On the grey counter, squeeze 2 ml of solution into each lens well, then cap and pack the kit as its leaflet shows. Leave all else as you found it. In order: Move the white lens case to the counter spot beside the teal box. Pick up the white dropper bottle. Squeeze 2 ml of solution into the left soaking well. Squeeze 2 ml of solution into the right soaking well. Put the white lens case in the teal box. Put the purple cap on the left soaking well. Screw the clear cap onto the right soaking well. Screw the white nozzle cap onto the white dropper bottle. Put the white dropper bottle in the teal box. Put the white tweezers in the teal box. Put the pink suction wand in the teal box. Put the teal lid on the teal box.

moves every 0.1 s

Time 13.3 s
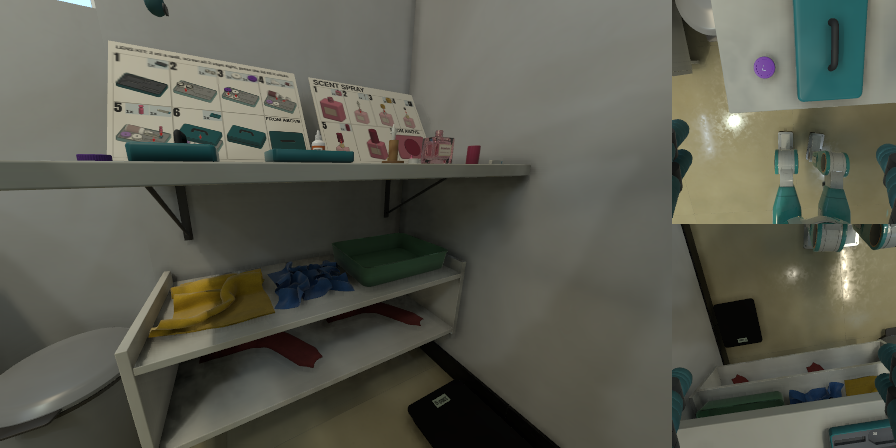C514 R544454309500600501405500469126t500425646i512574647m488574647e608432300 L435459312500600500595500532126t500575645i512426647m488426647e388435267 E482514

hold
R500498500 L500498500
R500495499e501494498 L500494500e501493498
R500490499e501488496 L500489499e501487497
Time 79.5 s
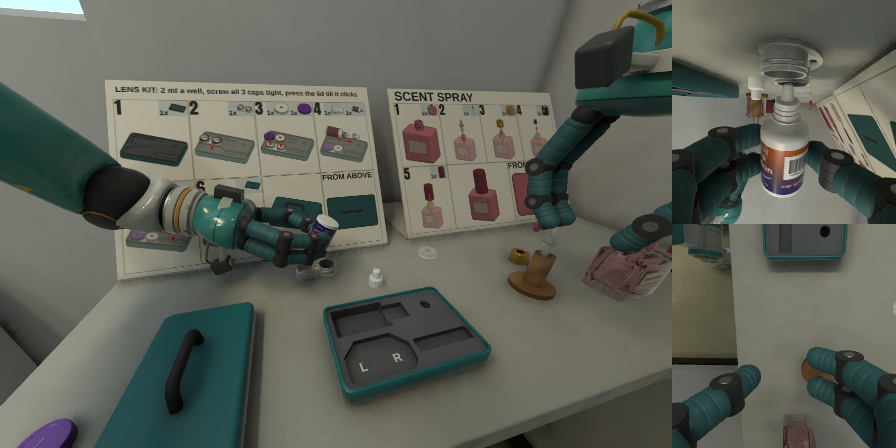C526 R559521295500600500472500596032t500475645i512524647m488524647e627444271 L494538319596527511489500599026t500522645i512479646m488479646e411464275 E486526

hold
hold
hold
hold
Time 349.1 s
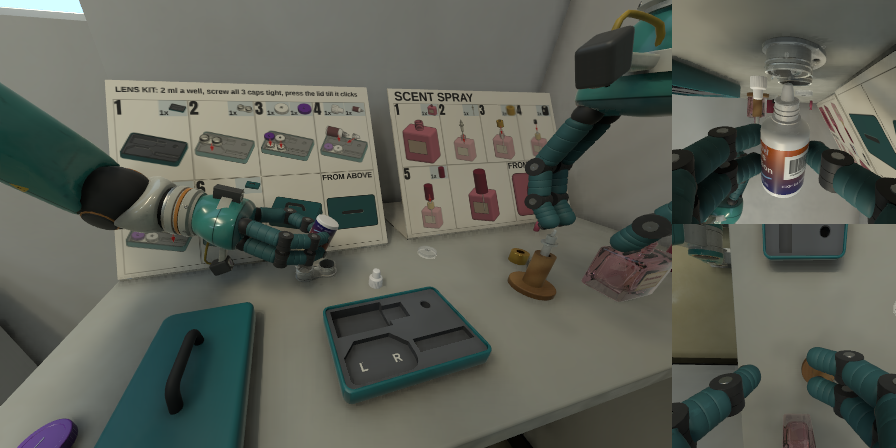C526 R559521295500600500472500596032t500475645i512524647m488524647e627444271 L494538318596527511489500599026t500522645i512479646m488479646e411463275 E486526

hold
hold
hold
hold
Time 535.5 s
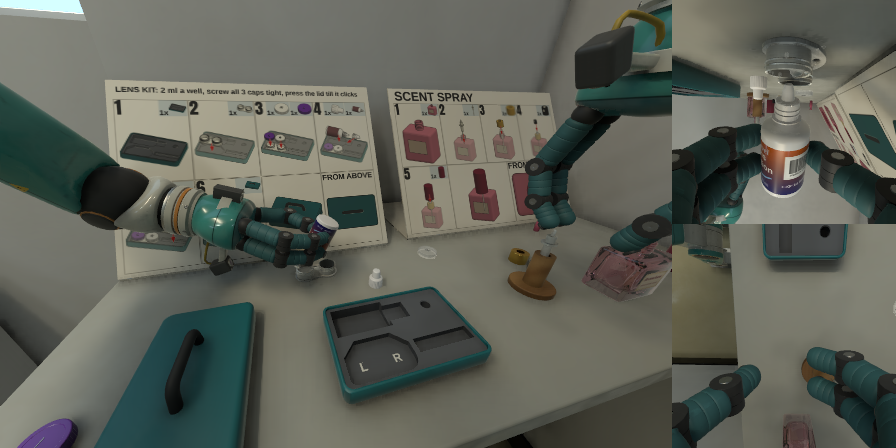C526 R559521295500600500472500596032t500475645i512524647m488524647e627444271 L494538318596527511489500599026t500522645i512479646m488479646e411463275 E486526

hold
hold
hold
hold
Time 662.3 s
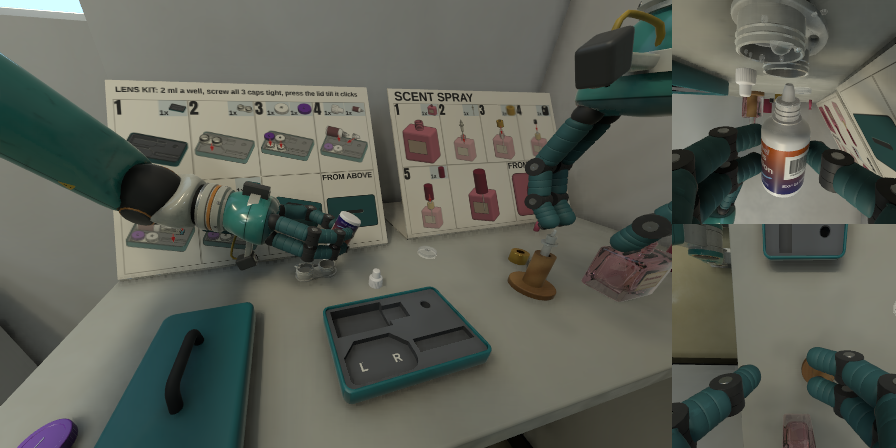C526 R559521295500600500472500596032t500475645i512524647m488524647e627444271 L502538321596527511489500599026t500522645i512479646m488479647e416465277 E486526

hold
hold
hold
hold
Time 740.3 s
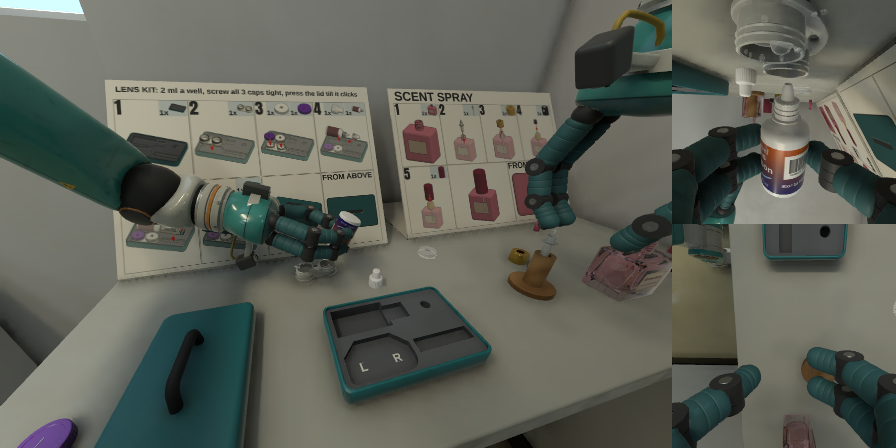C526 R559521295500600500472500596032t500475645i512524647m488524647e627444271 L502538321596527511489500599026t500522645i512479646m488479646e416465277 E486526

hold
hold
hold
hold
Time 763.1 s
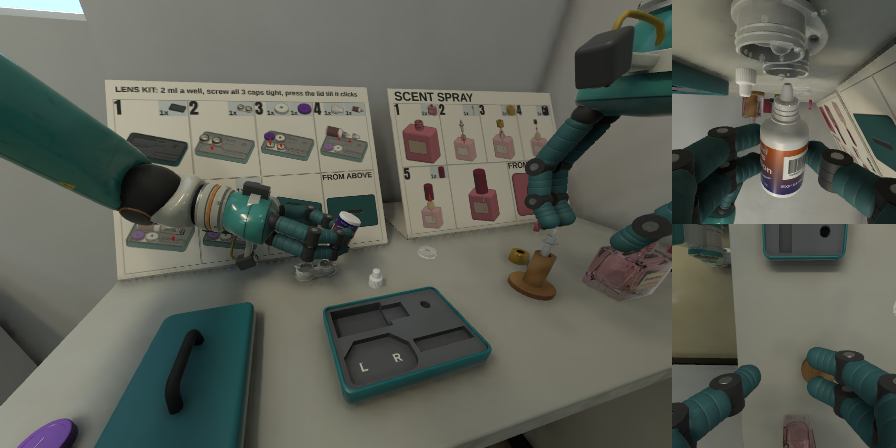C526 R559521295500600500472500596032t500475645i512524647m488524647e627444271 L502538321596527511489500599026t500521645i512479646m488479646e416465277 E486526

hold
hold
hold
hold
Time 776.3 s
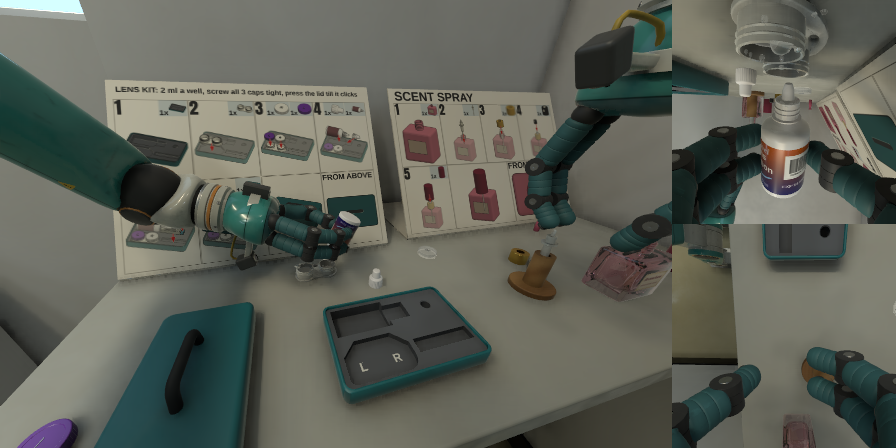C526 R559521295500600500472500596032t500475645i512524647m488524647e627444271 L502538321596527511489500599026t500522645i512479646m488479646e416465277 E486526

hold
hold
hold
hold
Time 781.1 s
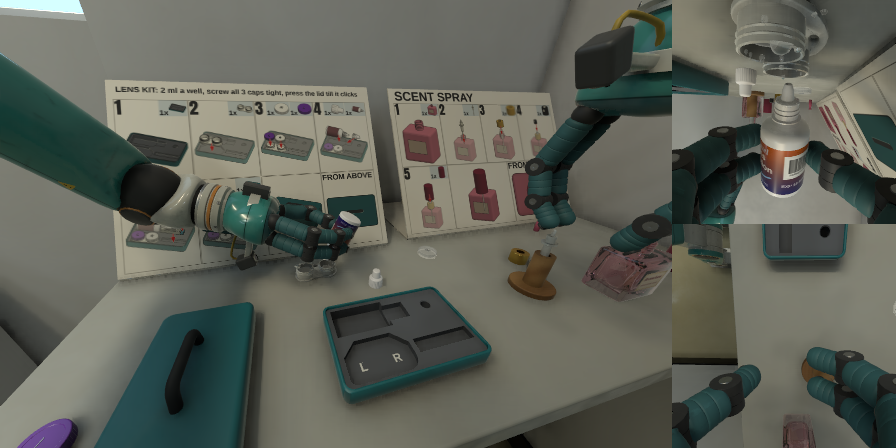C526 R559521295500600500472500596032t500475645i512524647m488524647e627444271 L502538321596527511489500599026t500522645i512479646m488479646e416465277 E486526

hold
hold
hold
hold
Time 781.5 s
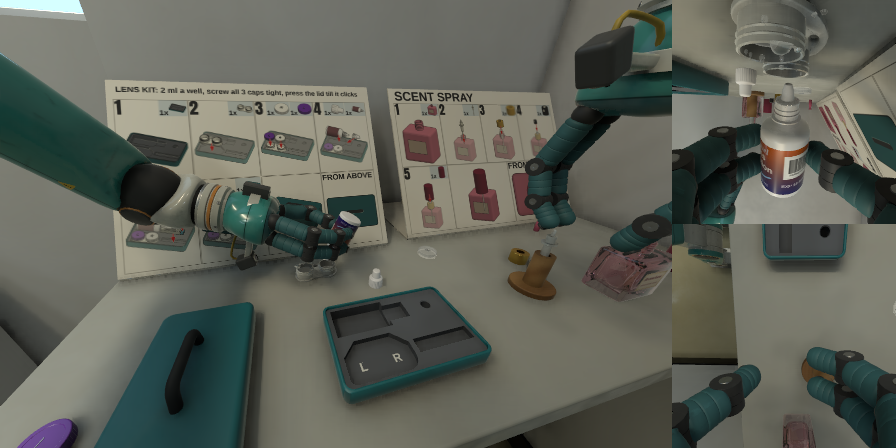C526 R559521295500600500472500596032t500475645i512524647m488524647e627444271 L502538321596527511489500599026t500522645i512479646m488479646e416465277 E486526

hold
hold
hold
hold
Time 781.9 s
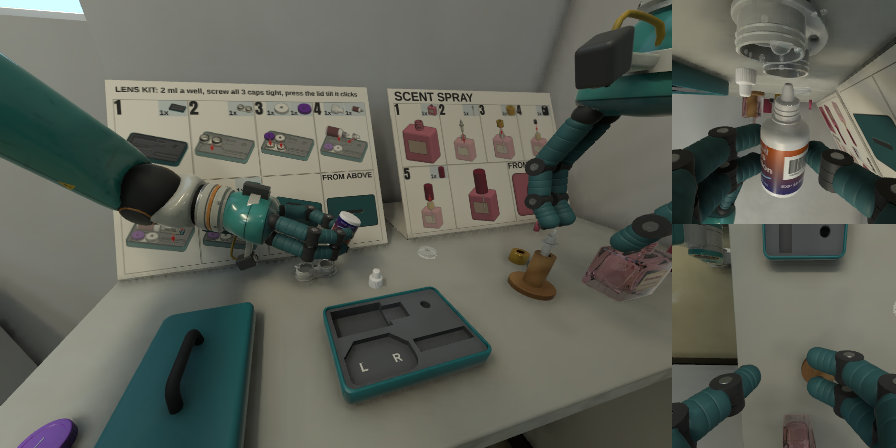C526 R559521295500600500472500596032t500475645i512524647m488524647e627444271 L502538321596527511489500599026t500522645i512479646m488479646e416465277 E486526

hold
hold
hold
hold
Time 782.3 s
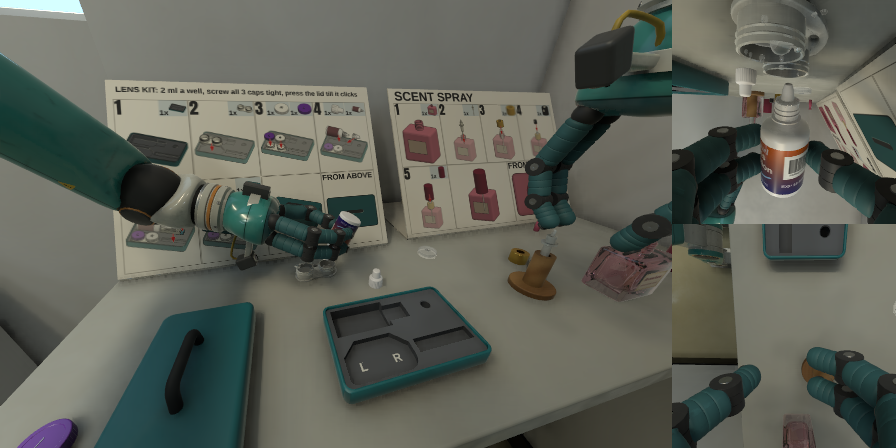C526 R559521295500600500472500596032t500475645i512524647m488524647e627444271 L502538321596527511489500599026t500522645i512479646m488479646e416465277 E486526

hold
hold
hold
hold
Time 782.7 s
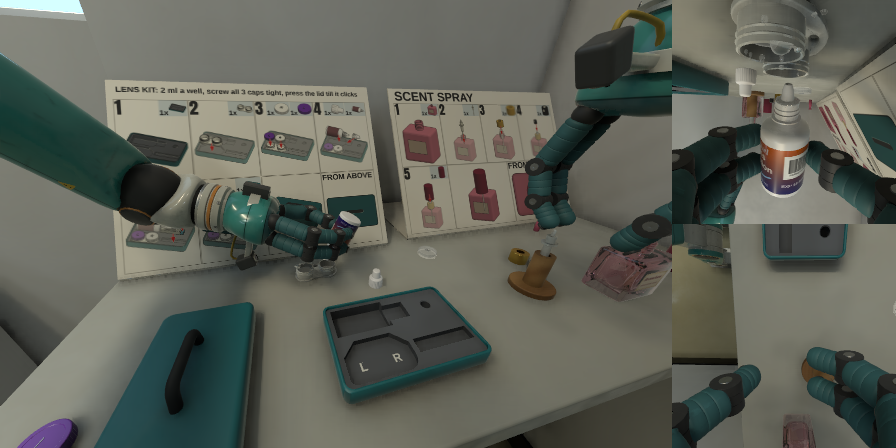C526 R559521295500600500472500596032t500475645i512524647m488524647e627444271 L502538321596527511489500599026t500522645i512479646m488479646e416465277 E486526

hold
hold
hold
hold
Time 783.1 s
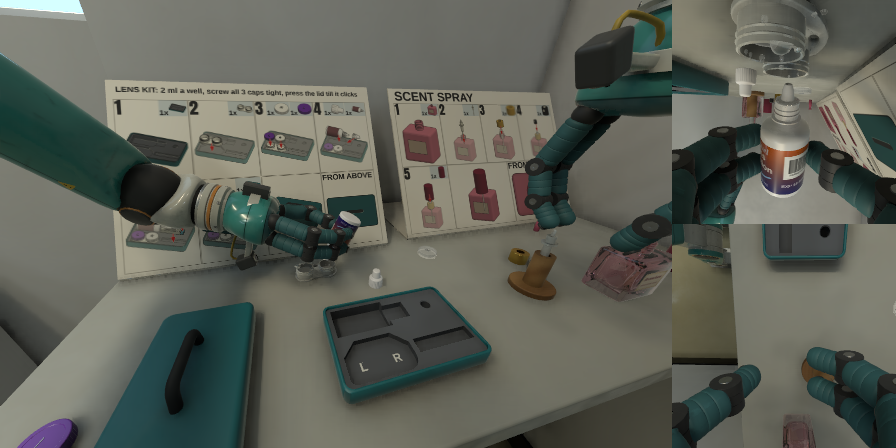C526 R559521295500600500472500596032t500475645i512524647m488524647e627444271 L502538321596527511489500599026t500522645i512479646m488479646e416465277 E486526

hold
hold
hold
hold
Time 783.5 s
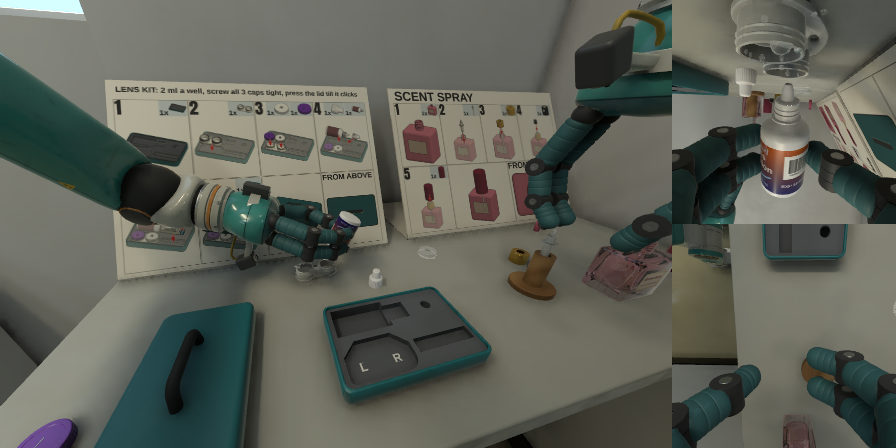C526 R559521295500600500472500596032t500475645i512524647m488524647e627444271 L502538321596527511489500599026t500522645i512479646m488479646e416465277 E486526

hold
hold
hold
hold
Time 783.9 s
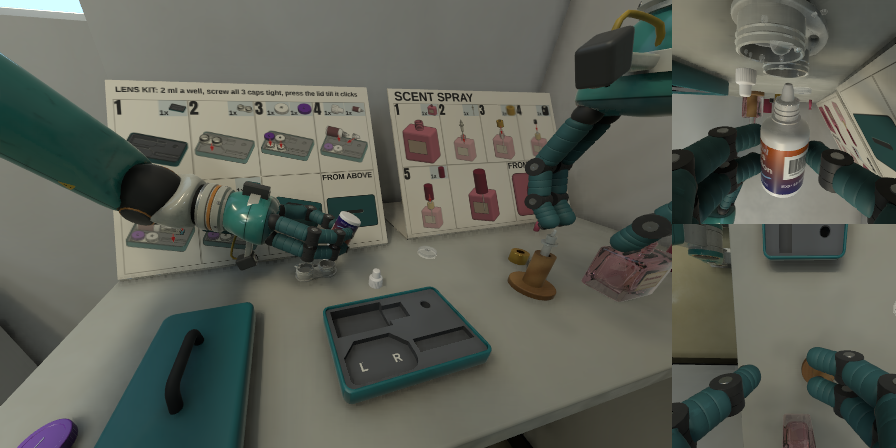C526 R559521295500600500472500596032t500475645i512524647m488524647e627444271 L502538321596527511489500599026t500522645i512479646m488479646e416465277 E486526

hold
hold
hold
hold
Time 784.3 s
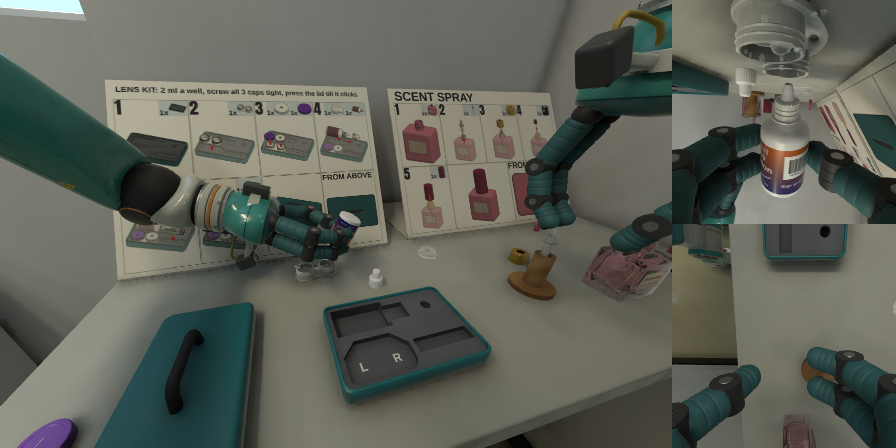C526 R559521295500600500472500596032t500475645i512524647m488524647e627444271 L502538321596527511489500599026t500522645i512479646m488479646e416465277 E486526

hold
hold
hold
hold
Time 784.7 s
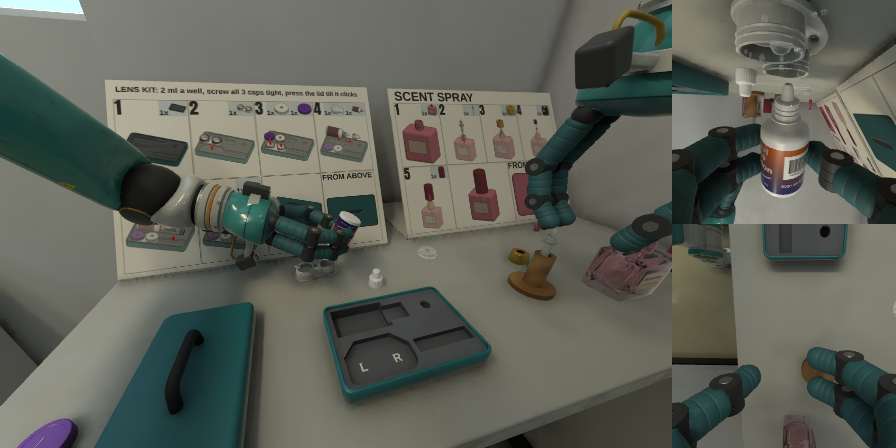C526 R559521295500600500472500596032t500475645i512524647m488524647e627444271 L502538321596527511489500599026t500522645i512479646m488479646e416465277 E486526

hold
hold
hold
hold
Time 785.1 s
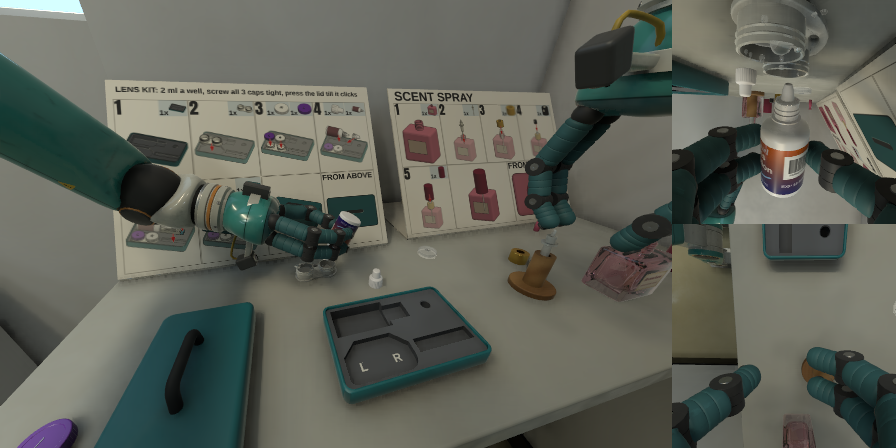C526 R559521295500600500472500596032t500475645i512524647m488524647e627444271 L502538321596527511489500599026t500522645i512479646m488479646e416465277 E486526

hold
hold
hold
hold
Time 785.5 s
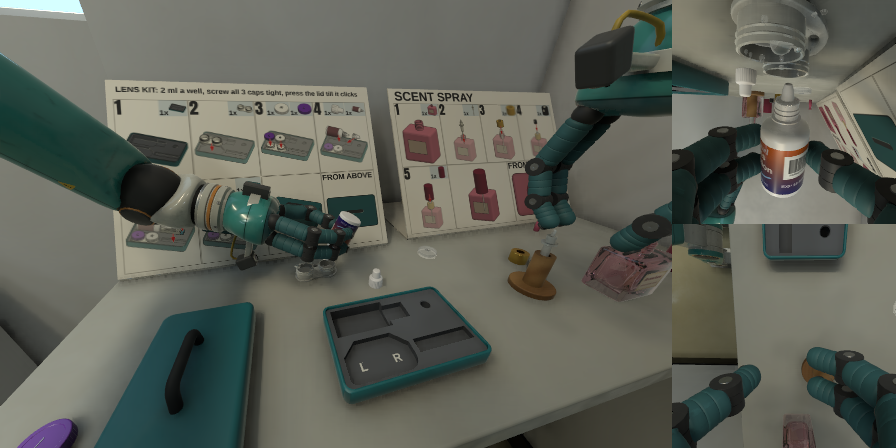C526 R559521295500600500472500596032t500475645i512524647m488524647e627444271 L502538321596527511489500599026t500522645i512479646m488479646e416465277 E486526

hold
hold
hold
hold
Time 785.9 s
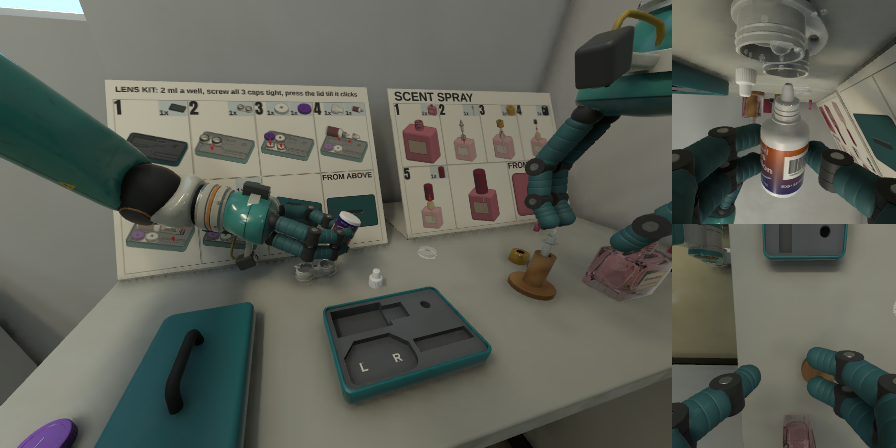C526 R559521295500600500472500596032t500475645i512524647m488524647e627444271 L502538321596527511489500599026t500522645i512479646m488479646e416465277 E486526

hold
hold
hold
hold
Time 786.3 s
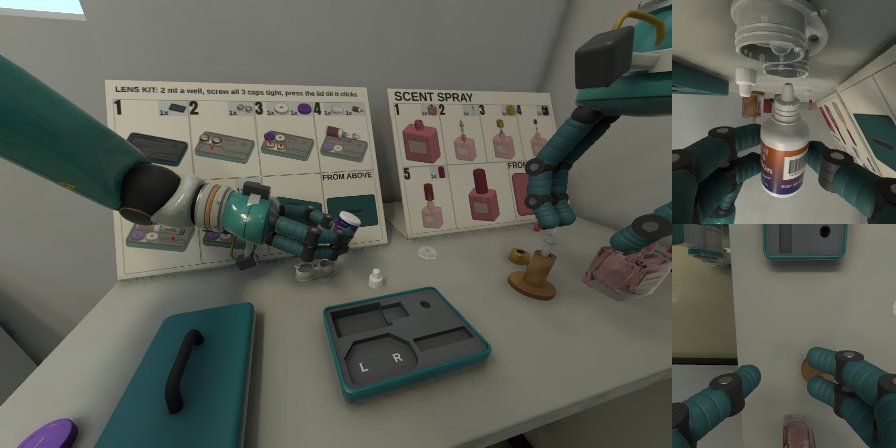C526 R559521295500600500472500596032t500475645i512524647m488524647e627444271 L502538321596527511489500599026t500522645i512479646m488479646e416465277 E486526

hold
hold
hold
hold
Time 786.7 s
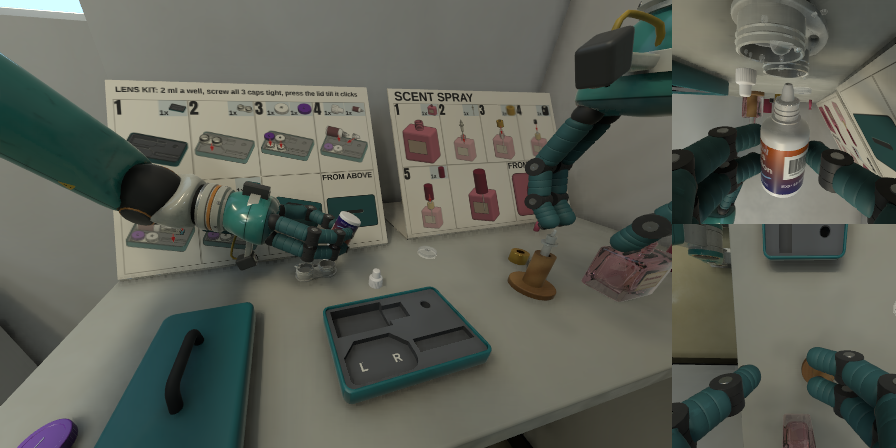C526 R559521295500600500472500596032t500475645i512524647m488524647e627444271 L502538321596527511489500599026t500522645i512479646m488479646e416465277 E486526

hold
hold
hold
hold
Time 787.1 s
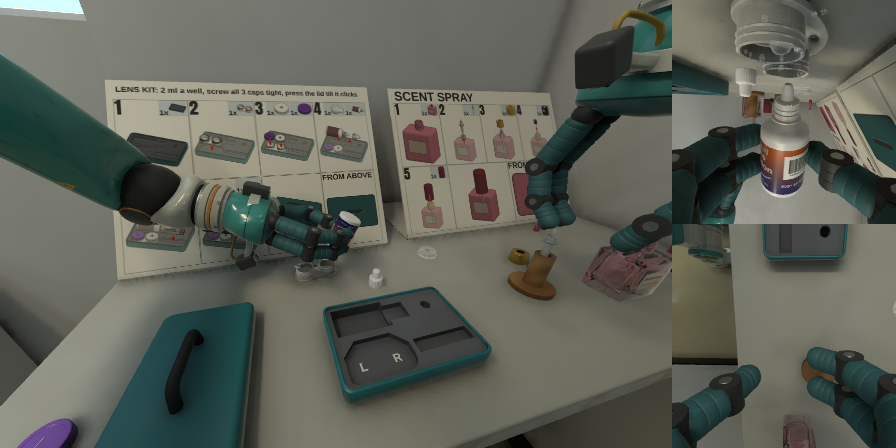C526 R559521295500600500472500596032t500475645i512524647m488524647e627444271 L502538321596527511489500599026t500522645i512479646m488479646e416465277 E486526

hold
hold
hold
hold
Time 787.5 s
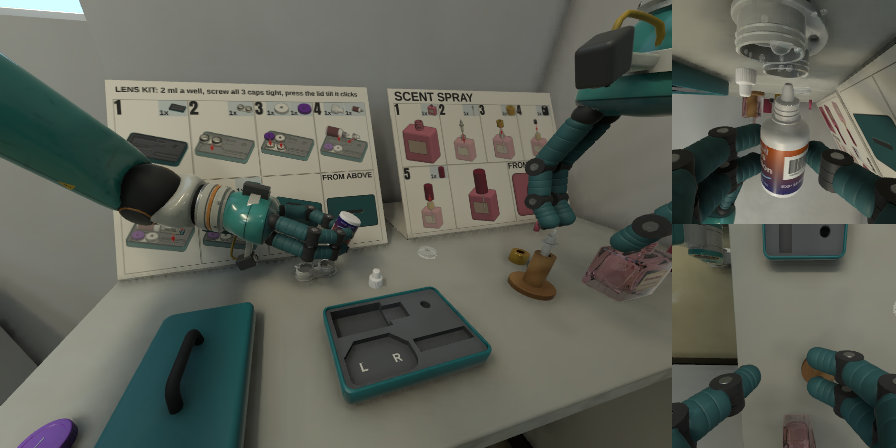C526 R559521295500600500472500596032t500475645i512524647m488524647e627444271 L502538321596527511489500599026t500522645i512479646m488479646e416465277 E486526

hold
hold
hold
hold
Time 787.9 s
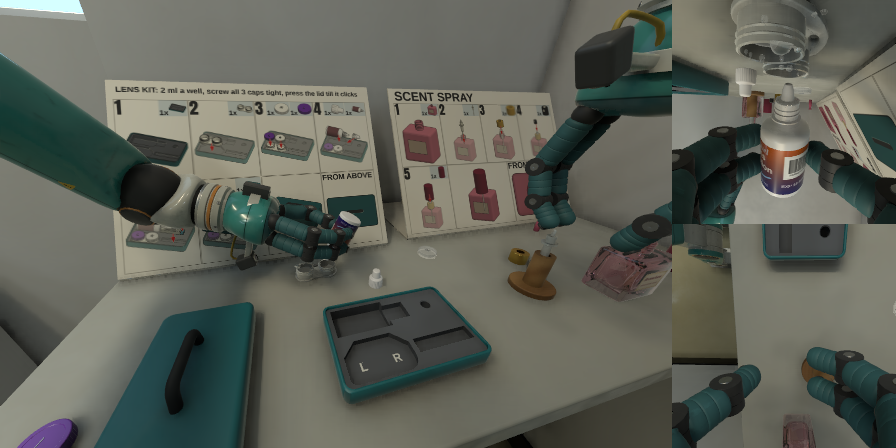C526 R559521295500600500472500596032t500475645i512524647m488524647e627444271 L502538321596527511489500599026t500522645i512479646m488479646e416465277 E486526

hold
hold
hold
hold
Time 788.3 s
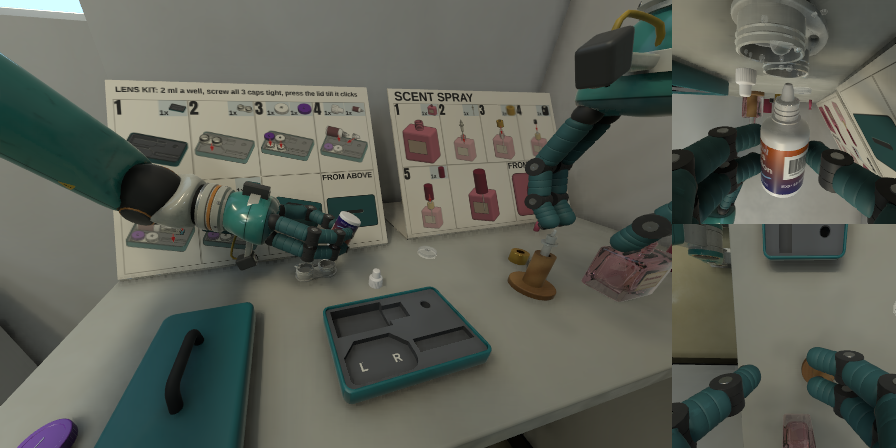C526 R559521295500600500472500596032t500475645i512524647m488524647e627444271 L502538321596527511489500599026t500522645i512479646m488479646e416465277 E486526

hold
hold
hold
hold
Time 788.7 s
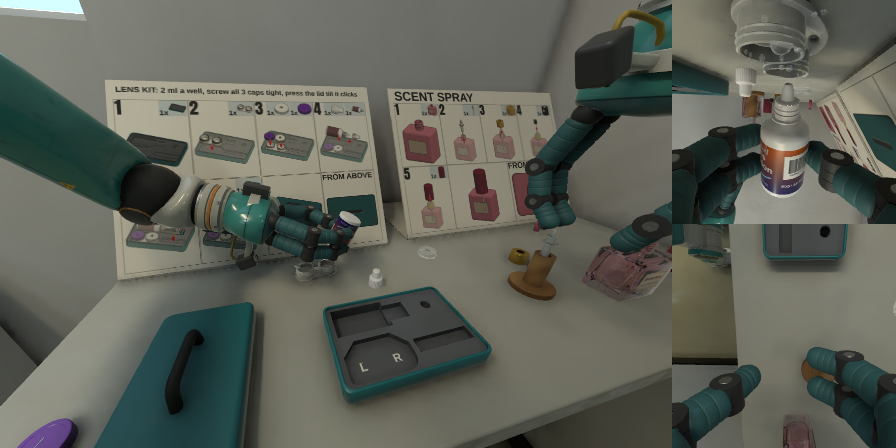C526 R559521295500600500472500596032t500475645i512524647m488524647e627444271 L502538321596527511489500599026t500522645i512479646m488479646e416465277 E486526

hold
hold
hold
hold
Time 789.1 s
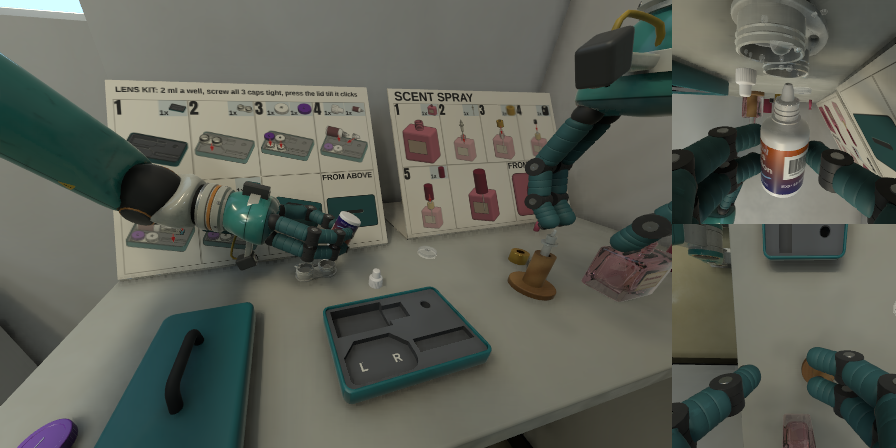C526 R559521295500600500472500596032t500475645i512524647m488524647e627444271 L502538321596527511489500599026t500522645i512479646m488479646e416465277 E486526

hold
hold
hold
hold
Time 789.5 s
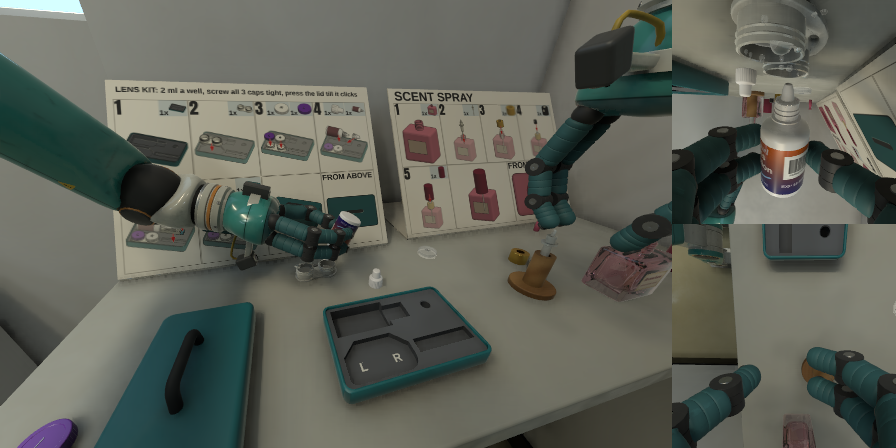C526 R559521295500600500472500596032t500475645i512524647m488524647e627444271 L502538321596527511489500599026t500522645i512479646m488479646e416465277 E486526

hold
hold
hold
hold
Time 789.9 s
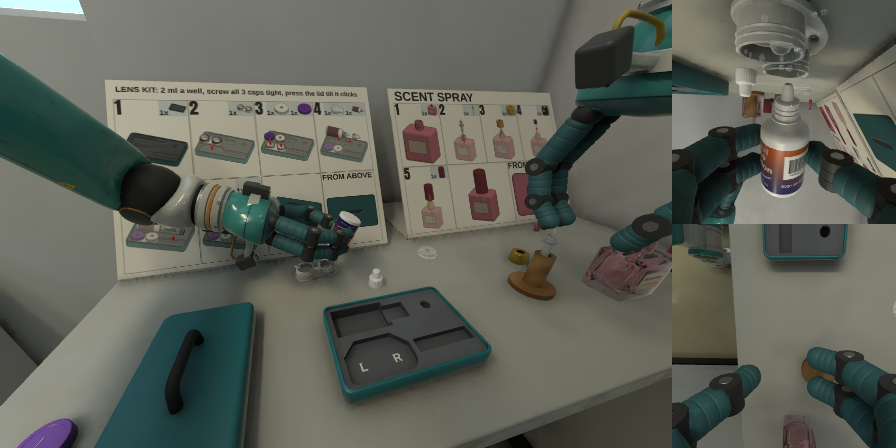C526 R559521295500600500472500596032t500475645i512524647m488524647e627444271 L502538321596527511489500599026t500522645i512479646m488479646e416465277 E486526

hold
hold
hold
hold
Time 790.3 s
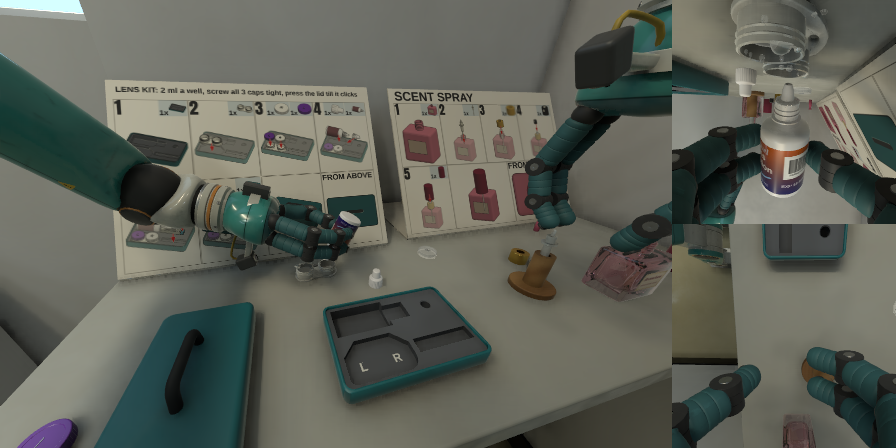C526 R559521295500600500472500596032t500475645i512524647m488524647e627444271 L502538321596527511489500599026t500522645i512479646m488479646e416465277 E486526

hold
hold
hold
hold
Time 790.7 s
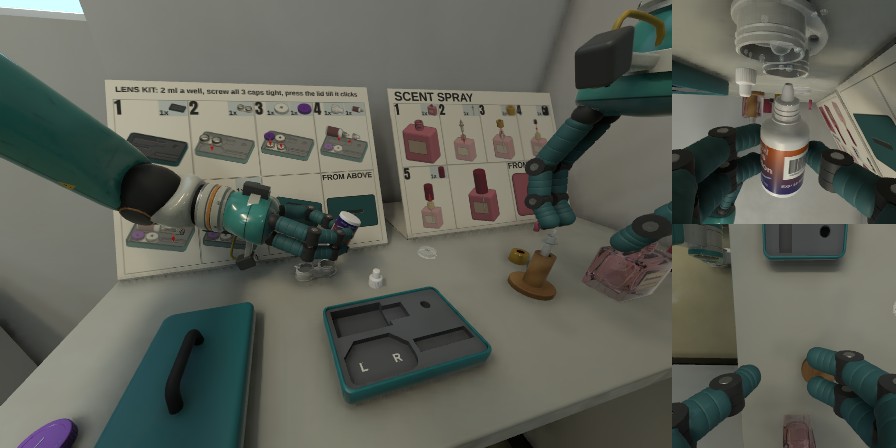C526 R559521295500600500472500596032t500475645i512524647m488524647e627444271 L502538321596527511489500599026t500522645i512479646m488479646e416465277 E486526

hold
hold
hold
hold
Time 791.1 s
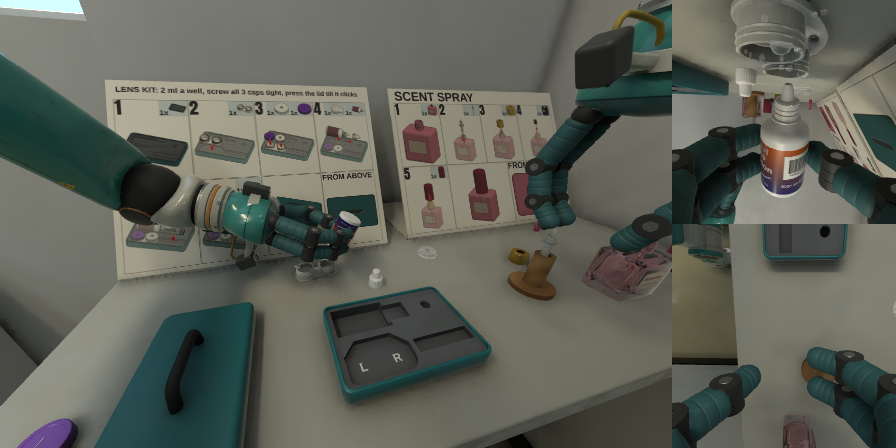C526 R559521295500600500472500596032t500475645i512524647m488524647e627444271 L502538321596527511489500599026t500522645i512479646m488479646e416465277 E486526

hold
hold
hold
hold
